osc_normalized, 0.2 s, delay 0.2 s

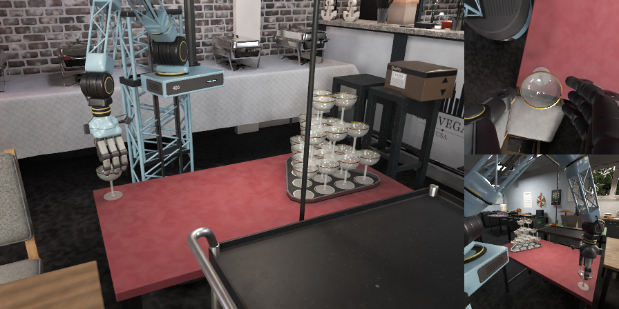R 398 -503 137, 0 0 -100, 100 -7 0, 102, tips 0 -62 176, 30 54 179, 0 63 178, -30 54 178. Base. Camera 1633 -997 689, -70 61 -39, 66 75 -1

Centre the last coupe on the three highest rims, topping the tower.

[-0.001, -0.002, -0.024, 0.000, 0.000, 0.000, -0.34, 0.000, 0.000, 0.000, 0.000, 0.000, 0.000, 0.000, 0.000, 0.000, 0.000, 0.000, 0.000, 0.000, 0.000, 0.000]
